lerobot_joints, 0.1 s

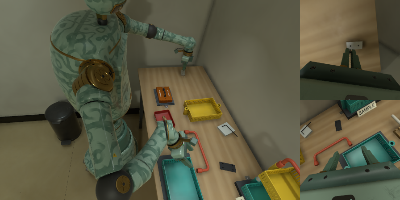R joints 52 70 -80 129 42 -81 -71, 434 -321 141, 63 -13 -77, -19 -98 1, 69. L joints 56 46 -56 59 95 -95 11, 528 438 67, 2 -1 -100, 42 91 0, 7. Torso joints 390. Base. Camera 209 -665 861, 5 68 -73, 100 0 7
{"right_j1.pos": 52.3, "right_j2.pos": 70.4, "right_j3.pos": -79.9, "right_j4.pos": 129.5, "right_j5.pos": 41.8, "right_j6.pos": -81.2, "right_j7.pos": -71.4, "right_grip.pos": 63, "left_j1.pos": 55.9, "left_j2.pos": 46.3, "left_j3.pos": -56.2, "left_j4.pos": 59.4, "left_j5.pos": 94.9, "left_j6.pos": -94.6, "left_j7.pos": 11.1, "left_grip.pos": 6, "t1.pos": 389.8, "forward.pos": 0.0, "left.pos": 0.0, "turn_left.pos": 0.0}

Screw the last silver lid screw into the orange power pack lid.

{"right_j1.pos": 52.3, "right_j2.pos": 70.4, "right_j3.pos": -79.9, "right_j4.pos": 129.5, "right_j5.pos": 41.8, "right_j6.pos": -81.2, "right_j7.pos": -71.4, "right_grip.pos": 63, "left_j1.pos": 56.0, "left_j2.pos": 50.0, "left_j3.pos": -56.9, "left_j4.pos": 70.2, "left_j5.pos": 98.1, "left_j6.pos": -98.9, "left_j7.pos": 30.6, "left_grip.pos": 0, "t1.pos": 389.8, "forward.pos": 0.0, "left.pos": 0.0, "turn_left.pos": 0.0}
